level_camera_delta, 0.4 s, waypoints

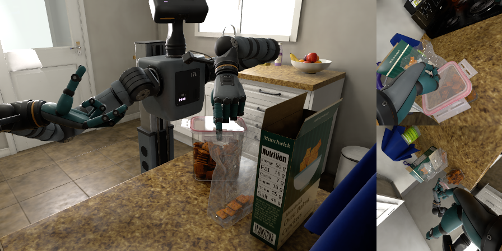R -188 144 560, 72 -66 20, 68 73 -6, 96, tips 15 -12 123, 24 105 124, 6 106 125, -10 40 66, -22 39 59. L 80 256 615, 0 100 -8, 5 8 100, 0, tips 27 -81 92, 21 -108 123, 5 -40 64, -10 -38 59, -21 -38 55. Camera 391, 0 37 93, 100 0 0

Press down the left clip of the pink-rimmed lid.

R500500500t500500500i500499500m500500500r500500499l500500500 L453470525501500500500t500497496i500501500m500500500r500500500l500500500
